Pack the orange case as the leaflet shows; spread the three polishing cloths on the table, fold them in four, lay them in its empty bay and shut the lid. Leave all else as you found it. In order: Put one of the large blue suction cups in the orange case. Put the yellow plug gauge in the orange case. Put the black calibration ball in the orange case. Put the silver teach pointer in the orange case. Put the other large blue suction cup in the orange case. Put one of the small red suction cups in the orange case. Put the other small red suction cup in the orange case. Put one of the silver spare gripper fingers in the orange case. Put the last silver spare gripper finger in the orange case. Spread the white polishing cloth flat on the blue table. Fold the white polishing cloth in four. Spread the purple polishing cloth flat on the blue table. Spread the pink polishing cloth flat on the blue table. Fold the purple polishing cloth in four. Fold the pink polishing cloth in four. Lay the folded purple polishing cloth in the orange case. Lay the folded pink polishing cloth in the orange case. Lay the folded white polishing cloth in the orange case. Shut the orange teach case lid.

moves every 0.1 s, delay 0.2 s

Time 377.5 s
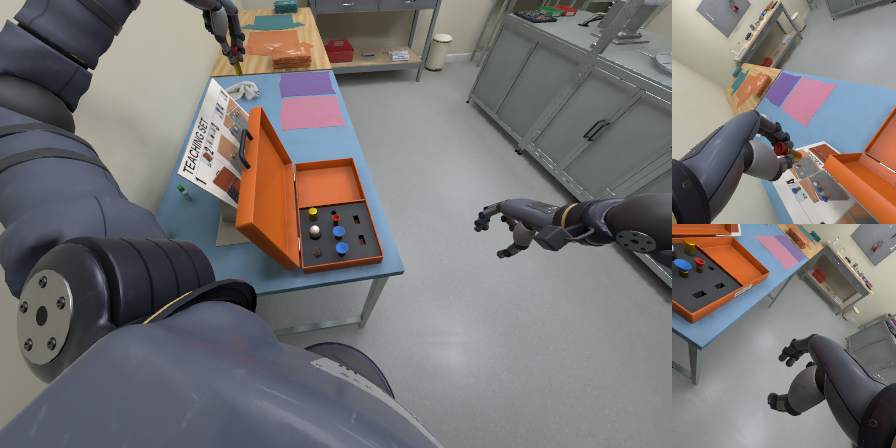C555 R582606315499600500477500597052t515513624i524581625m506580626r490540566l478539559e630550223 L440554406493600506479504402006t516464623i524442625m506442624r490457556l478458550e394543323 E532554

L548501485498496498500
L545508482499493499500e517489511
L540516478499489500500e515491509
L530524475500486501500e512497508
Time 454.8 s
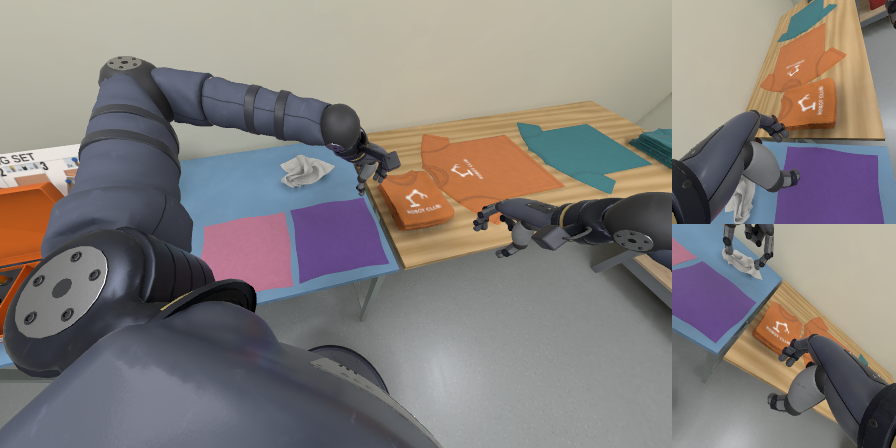C555 R581606315499600500477500597052t515513624i524581625m506580626r490540566l478539559e629550217 L520606355500600500432500427052t515486624i523420625m507419625r490460566l479461560e425546344 E532554

B527502582
B526502581
B525502579
B524502575
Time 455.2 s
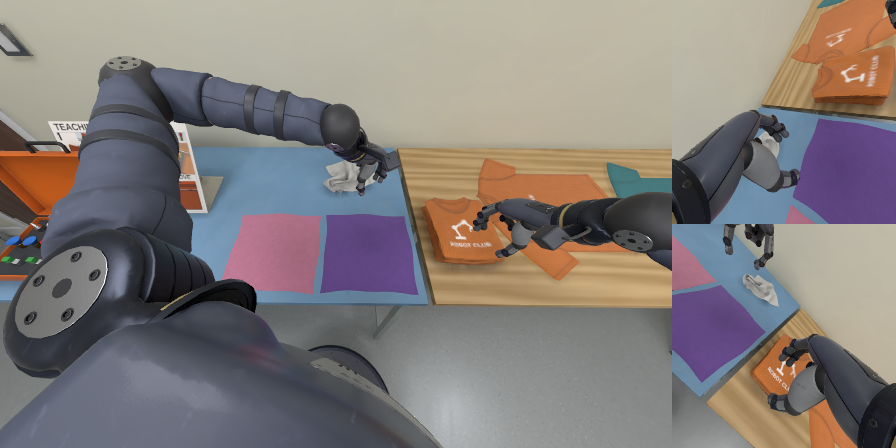C555 R581606315499600500477500597052t515513624i524581625m506580626r490540566l478539559e629550218 L519606355500600500432500427052t515486624i523420625m507419625r490460566l479461560e425546343 E532554

B523502572
B522502567
B520502562
B519502557
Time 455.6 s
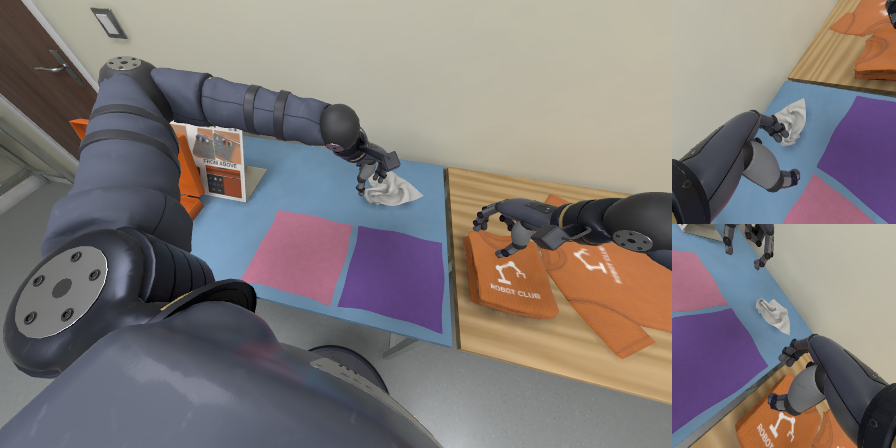C555 R581606315499600500477500597052t515513624i524581625m506580626r490540566l478539559e629550219 L519606355500600500432500427052t515486624i523420625m507419625r490460566l479461560e424546343 E532554

B517502552
R500499499 B515501546
R501500499 L501499499 B513501539
L501499499 B511501534
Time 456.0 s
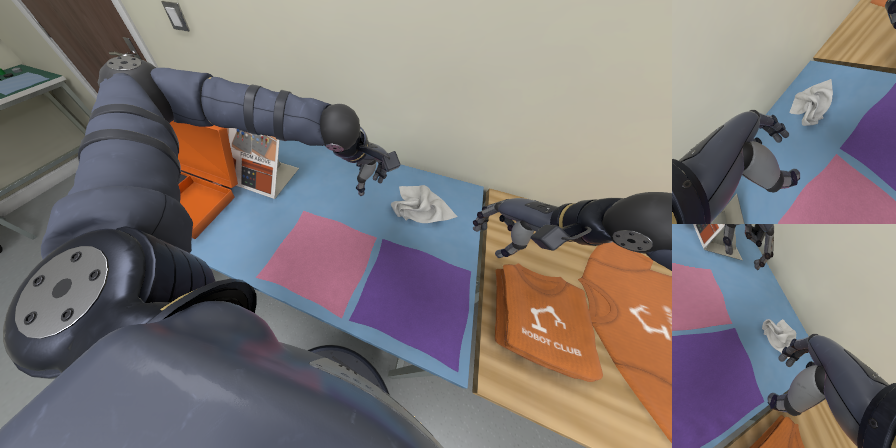C555 R581606315499600500477500597052t515513624i524581625m506580626r490540566l478539559e630550220 L519606355501600500432500427052t515486624i523420625m507419625r490460566l479461560e424546343 E532554

B509501528
R500499499 B506501521
R500499499 L500500499 B504501514
R501499498 L501500498 B502501508
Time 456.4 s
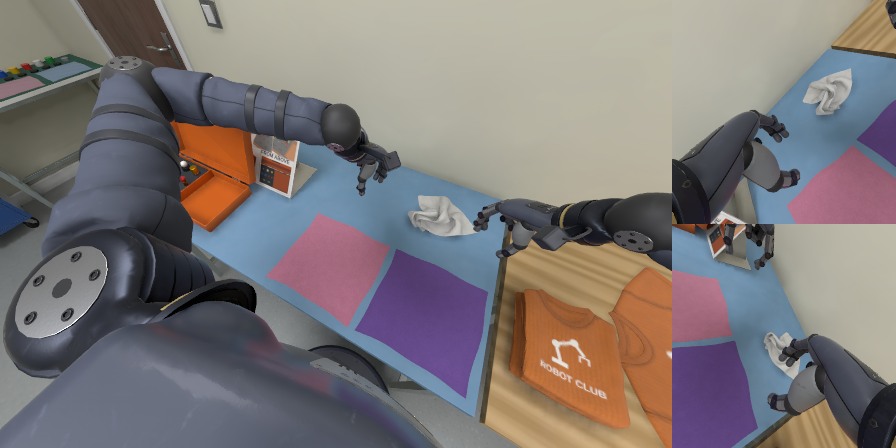C555 R581606315499600500477500597052t515513624i524581625m506580626r490540566l478539559e630550222 L520606355501600500432500427052t515486624i523420625m507419625r490460566l479461560e423546343 E532554

hold
R500500499
L500499500
hold
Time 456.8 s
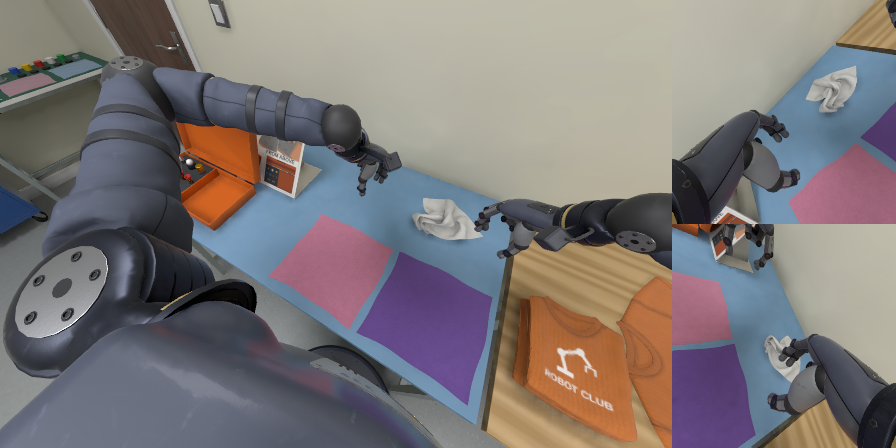C555 R582606315499600500477500597052t515513624i524581625m506580626r490540566l478539559e630550223 L520606355501600500432500427052t515486624i523420625m507419625r490460566l479461560e423546343 E532554

hold
hold
hold
B500500500
E488497
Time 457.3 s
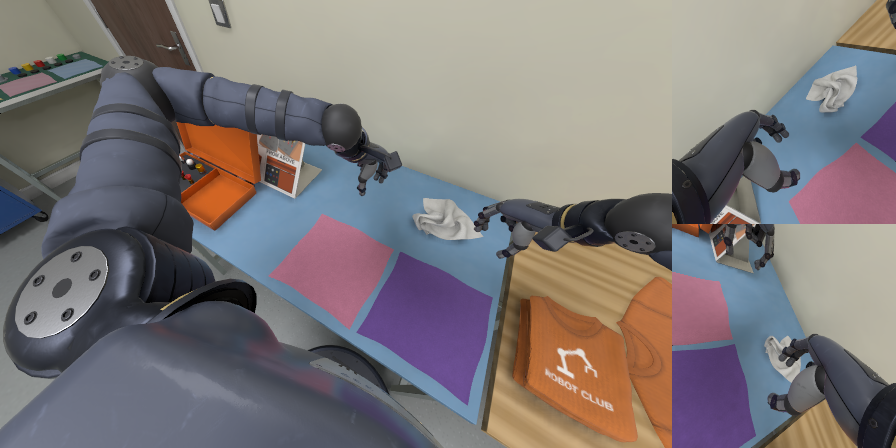C555 R581606315499600500477500597052t515513624i524581625m506580626r490540566l478539559e630550223 L520606355500600500432500427052t515486624i523420625m507419625r490460566l479461560e423546343 E532554

E461490
E428482
E401475
E391473
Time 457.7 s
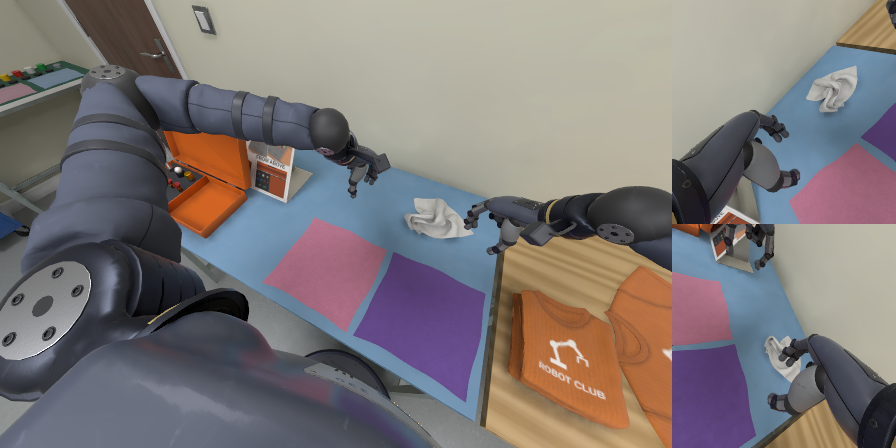C553 R574607321499600500469500595052t515513624i524581625m506580626r490540566l478539559e630551234 L510606356500600500438500421052t515486624i523420625m507419625r490460566l479461560e414546336 E527553

E402475
E431483
hold
hold
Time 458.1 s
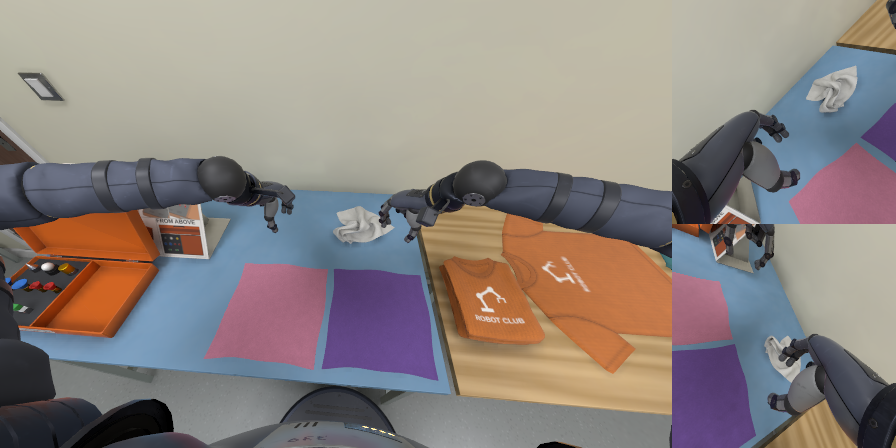C547 R530609344499600500432500573052t515513624i524581625m506580626r490540566l478539559e618553288 L457608349500600500477500403052t515486624i523420625m507419625r490460566l479461560e378548290 E502547

hold
hold
hold
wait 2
B506500500
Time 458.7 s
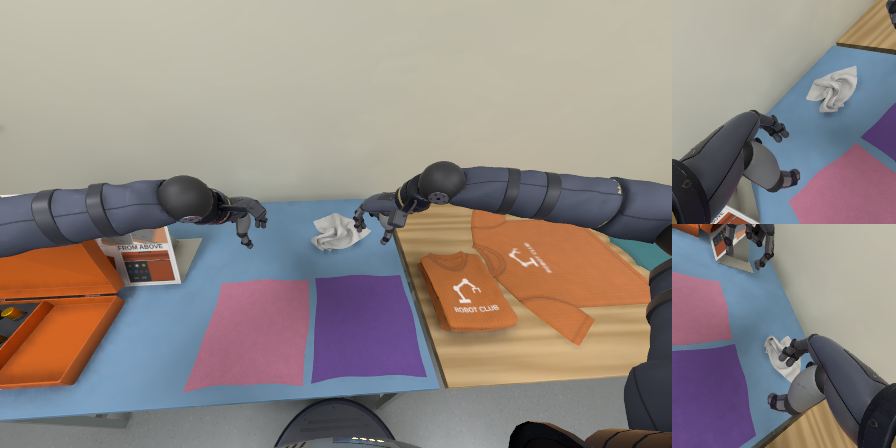C546 R521609346499600500426500567052t515513624i524581625m506580626r490540566l478539559e613553298 L447608345500600500486500401052t515486624i523420625m507419625r490460566l479461560e374548279 E497546

B518500500
B528500498
B527500494
B516500494
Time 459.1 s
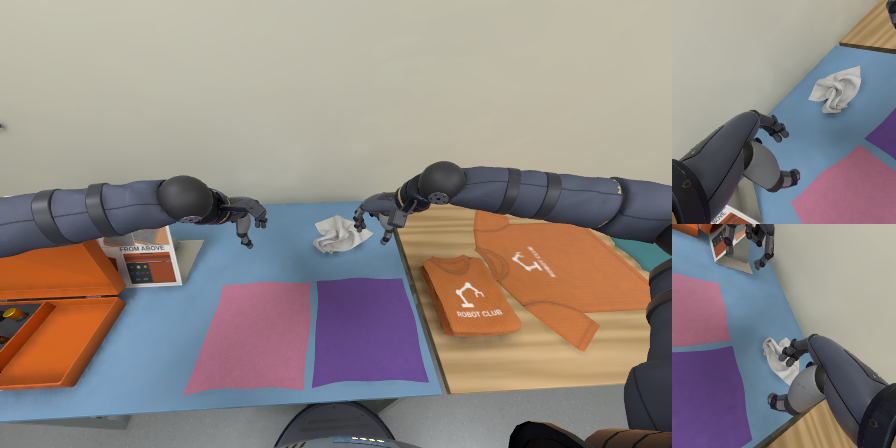C546 R521608347499600501426499567052t515513624i524581625m506580626r490540566l478539559e613553298 L447608345500600501486501401052t515486624i523420625m507419625r490460566l479461560e374549280 E497546

hold
hold
hold
hold
